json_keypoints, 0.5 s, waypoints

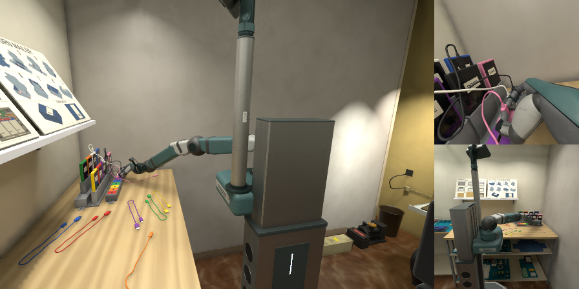R 633 666 48, 5 87 -49, 100 -2 8, 5, tips 18 33 106, 19 59 107, 6 45 62. Base. Camera -698 430 501, 94 -27 -20, -27 -96 3
{"arm": {"points": [627.1, 561.4, 107.0, 621.2, 666.1, 47.4, 645.7, 665.7, 49.3], "thumb": [18.5, 32.9, 106.5], "index": [19.4, 59.3, 107.3], "middle": [6.0, 45.4, 62.4]}, "base": [0.0, 0.0, 0.000]}

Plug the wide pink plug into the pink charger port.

{"arm": {"points": [627.0, 563.5, 94.6, 622.6, 667.9, 34.7, 642.5, 667.6, 36.0], "thumb": [20.6, 56.8, 92.5], "index": [22.3, 39.6, 93.4], "middle": [6.0, 45.5, 62.3]}}
